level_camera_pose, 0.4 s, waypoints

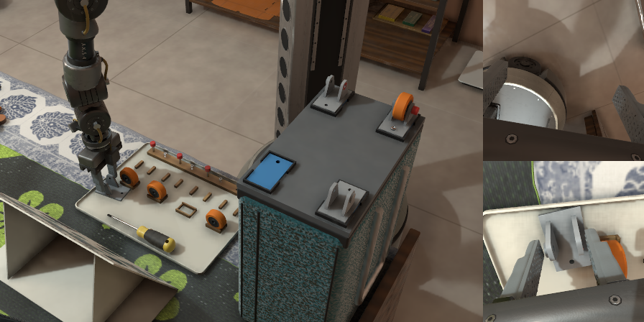R -343 1037 1041, 0 100 0, 42 1 91, 44. L 791 886 1334, -1 100 0, 31 0 -95, 110. Base. Camera 1560, 0 68 73, 100 0 0
R414759510500600500542501591044 L698722583499600500531500405110 B500500500

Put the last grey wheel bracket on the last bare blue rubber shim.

R414760510500600500541500591004
